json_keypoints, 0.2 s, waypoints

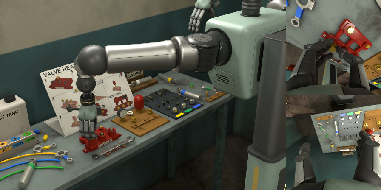R 476 -241 396, 0 0 -100, 0 100 0, 126, tips 0 -75 145, 23 74 147, 0 74 147, -23 74 147. L 473 446 62, 0 0 -100, 59 -81 0, 14, tips 0 15 144, 23 -8 144, 0 -17 147, -23 -7 144. Base. Camera -693 1105 873, 70 -57 -43, -64 -77 -3
{"right": {"points": [476.1, -240.4, 515.9, 475.9, -313.6, 396.1, 475.9, -167.5, 395.8], "thumb": [0.0, -75.3, 145.1], "index": [23.0, 73.7, 146.7], "middle": [0.0, 73.7, 146.7], "ring": [-23.0, 73.7, 146.7]}, "left": {"points": [473.5, 446.0, 181.6, 483.2, 432.1, 61.6, 462.9, 459.9, 61.7], "thumb": [0.0, 14.6, 143.9], "index": [23.0, -7.6, 144.3], "middle": [0.0, -17.5, 147.0], "ring": [-23.0, -7.1, 143.9]}, "base": [0.0, 0.0, 0.000]}

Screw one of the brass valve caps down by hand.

{"right": {"points": [475.8, -240.2, 516.2, 475.6, -313.3, 396.3, 475.6, -167.2, 396.1]}, "left": {"points": [472.1, 446.6, 181.4, 481.1, 431.7, 61.5, 463.0, 460.4, 61.4], "thumb": [0.0, 15.6, 143.9], "index": [23.0, -8.6, 144.3], "middle": [0.0, -17.5, 146.0], "ring": [-23.0, -7.6, 144.5]}, "base": [-0.1, 0.0, 0.000]}
